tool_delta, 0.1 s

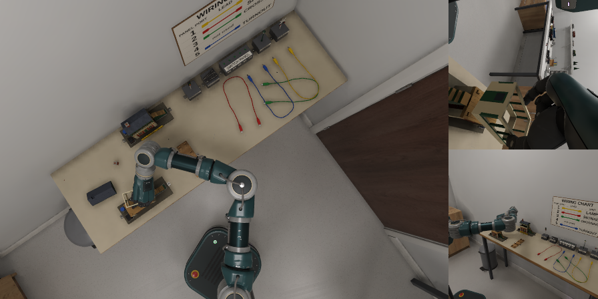R -321 1117 -56, -61 76 -25, 33 -4 -94, 33, tips 15 14 124, 15 79 126, 6 45 63, -10 42 56, -22 42 51. Base. Camera 1277, 0 99 10, 100 0 0

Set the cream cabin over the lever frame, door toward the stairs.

R482513513487501486485t501518497i502481497m500500500r500500500l501499501 B500500500
